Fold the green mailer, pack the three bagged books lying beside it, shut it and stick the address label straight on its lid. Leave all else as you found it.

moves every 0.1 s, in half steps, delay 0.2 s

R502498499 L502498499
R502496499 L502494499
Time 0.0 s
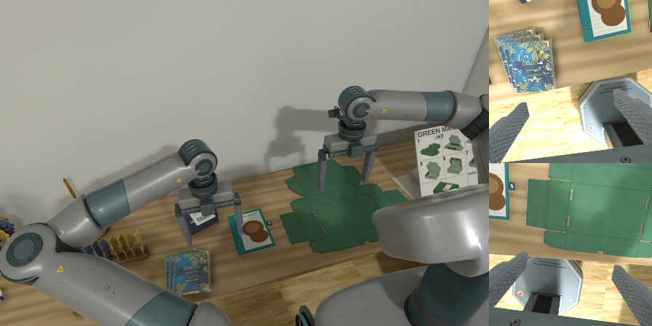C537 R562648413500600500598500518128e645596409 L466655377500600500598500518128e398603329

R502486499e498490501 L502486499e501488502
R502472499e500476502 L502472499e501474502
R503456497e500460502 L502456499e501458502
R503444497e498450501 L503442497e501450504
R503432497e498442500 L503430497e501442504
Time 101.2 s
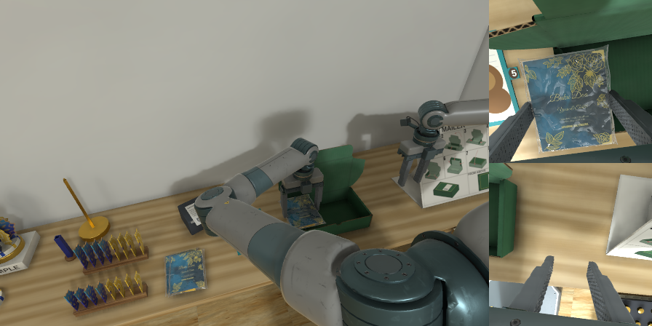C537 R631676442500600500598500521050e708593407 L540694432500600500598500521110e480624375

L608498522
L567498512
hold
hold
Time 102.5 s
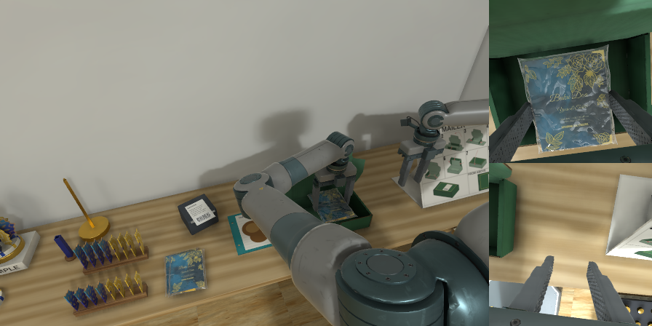C537 R631676442500600500598500521050e708593407 L563694437500600501598500521110e496625383

hold
L496508507
L493524517498500499500
L493544517
L495560509
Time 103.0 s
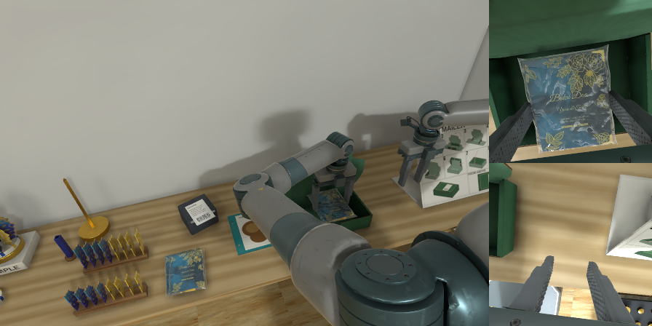C537 R631676442500600500598500521050e708593407 L563696438500600500598500521110e497625383

L498566501
L499564498
L499554498
L499540498
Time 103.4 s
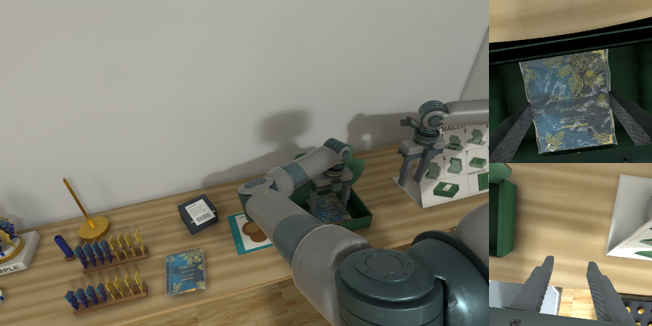C537 R631677442500600500598500521050e708593407 L562705439500600499598500521110e500630382

L499524498
hold
hold
hold
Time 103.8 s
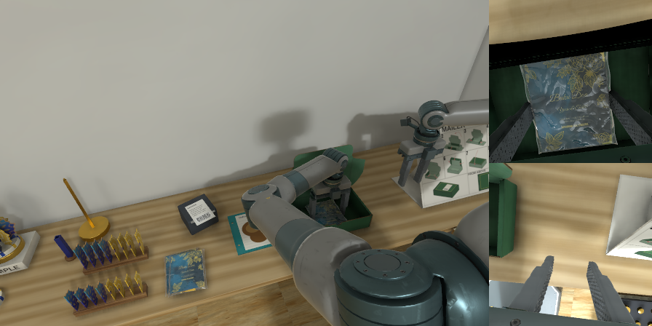C537 R631676442500600500598500521050e708593407 L562712439500600499598500521110e501633381

L499498498500500500518
hold
hold
hold
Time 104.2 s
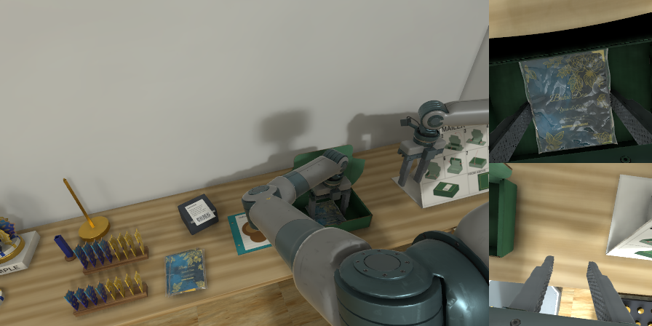C537 R631676442500600500598500521050e708593407 L562712439500600500598500521128e501633381

L499490498
L501452496
L498410493e481456515
L478388489e461444511
L451398481
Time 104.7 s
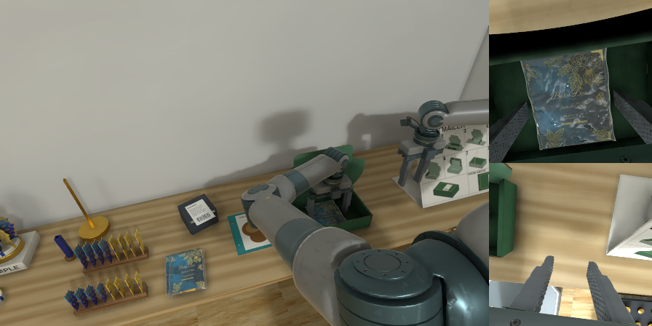C537 R631677442500600500598500521050e708593407 L562704439500600500598500521128e500631381

L416432473
L387466467
L369490463
L363498462e399490441
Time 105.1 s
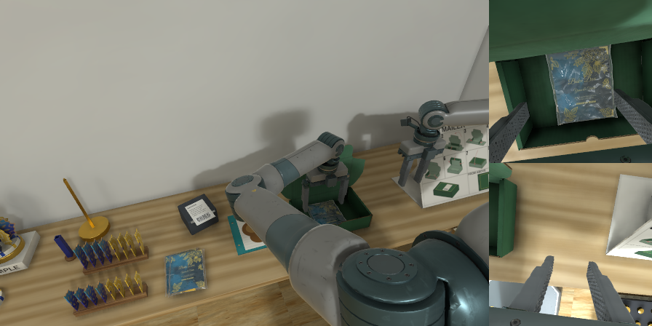C537 R631676442500600500598500521050e708593407 L548693435500600500598500521128e487624379

L363500462e400486435
L363500462e405484432
L363500462e410484430
L361500461
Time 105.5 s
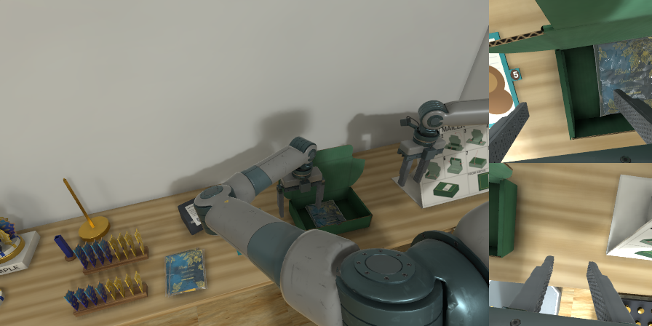C537 R631676442500600500598500521050e708593407 L525693429500600500598500521128e469622368

L365500456
L367500448
L372500439500502500500
L375500430502504501500
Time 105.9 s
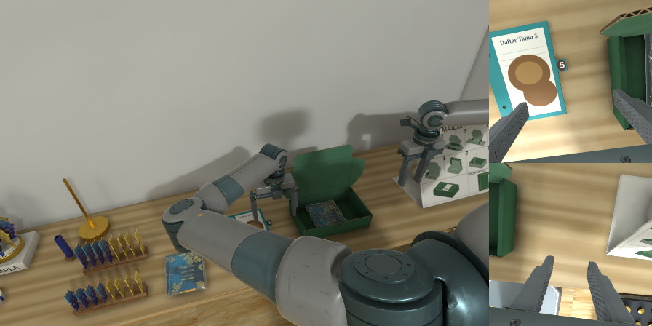C537 R631676442500600500598500521050e708593407 L503693422500600500598500521128e455619354

L378502425
L381502423499506502500e438474405
L381502423e444468406
L382500426500506500500
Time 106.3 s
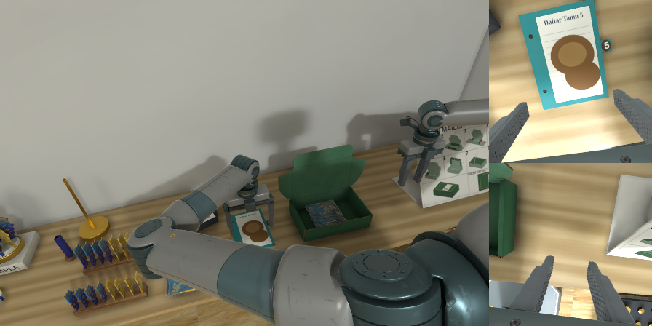C537 R631676442500600500598500521050e708593407 L485694411500600501598500518128e442616337

L381500423500504500500
L381500423500506500500
L381500421
L381500423499504502500
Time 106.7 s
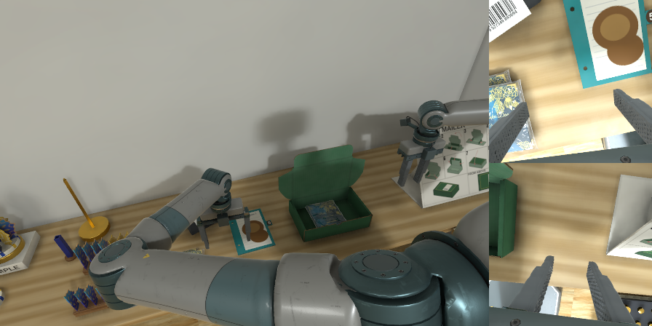C537 R631676442500600500598500521050e708593407 L464694399500600500599500515128e434610320

L381502423499504502500
L388502427499506502500
L422500448500504500500
L458498471
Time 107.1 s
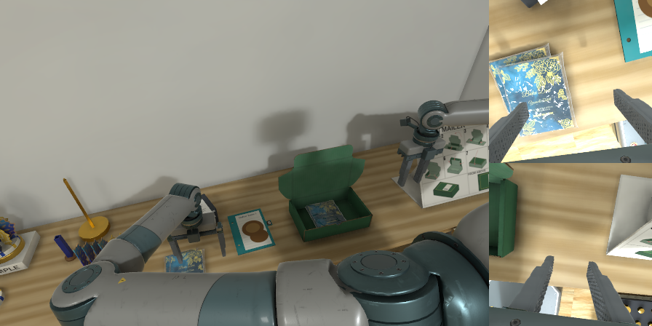C537 R631676442500600501598500521050e708593407 L442695385500600500599500512128e429605305

hold
hold
hold
hold
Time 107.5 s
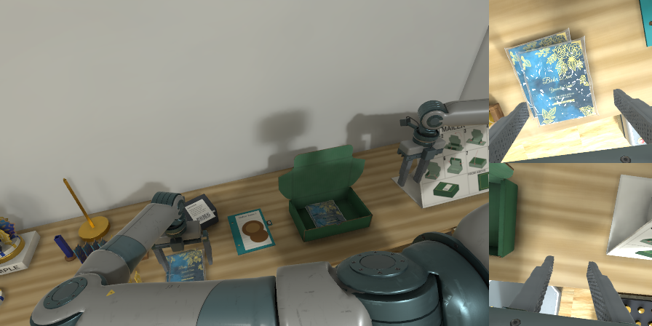C537 R631676442500600500598500521050e707593407 L439695383500600500599500511128e429603301

hold
hold
L504496499
hold
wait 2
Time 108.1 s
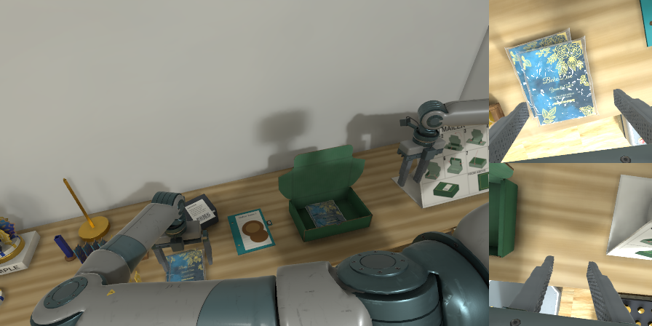C537 R631676442500600500598500521050e708593407 L439695383500600500599500511128e429603301

hold
L485524508500494500500
L472550517500490500500
L469564520500488500500e510528536
L477562516
